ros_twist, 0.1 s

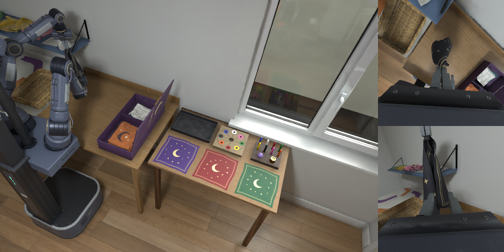R 497 17 361, 73 68 -3, 68 -74 0, 33. L 551 102 512, 8 7 -99, 56 -83 -1, 2. Base. Camera -639 -1207 1564, 64 21 -74, 39 -92 7

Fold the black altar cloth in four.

right_twist: {linear: {x: 0.000, y: 0.000, z: 0.000}, angular: {x: 0.00, y: 0.00, z: 0.00}}
right_gripper: {position: 0.033}
left_twist: {linear: {x: 0.000, y: 0.000, z: 0.000}, angular: {x: 0.00, y: 0.00, z: 0.00}}
left_gripper: {position: 0.000}
cmd_vel: {linear: {x: 0.000, y: 0.000}, angular: {z: 0.00}}
